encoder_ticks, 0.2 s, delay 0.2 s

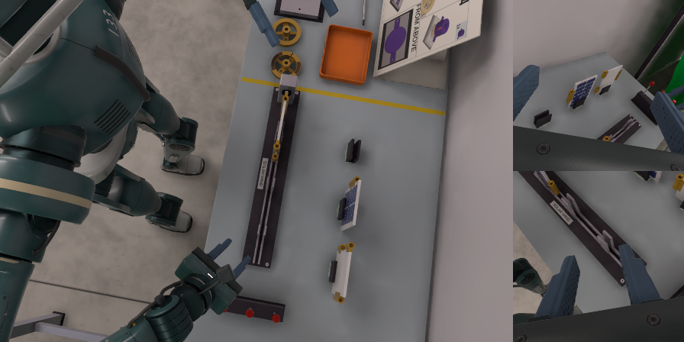R joints 8 97 -26 132 -73 32 -34, 366 -243 200, 36 59 -72, 86 -52 0, 40. L joints 30 51 -2 139 -103 63 16, 416 148 409, 63 -72 -29, -72 -68 11, 110. Torso joints 488. Base. Camera 410 -262 1070, -4 21 -98, 98 18 0
2137,3157,1753,3550,1222,2407,1660,40,2385,2631,2022,3632,877,2769,2229,110,488,0,0,2048

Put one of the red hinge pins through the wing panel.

2334,3308,1440,3500,1537,2321,1344,45,2381,2631,2023,3632,876,2767,2227,110,490,0,0,2048
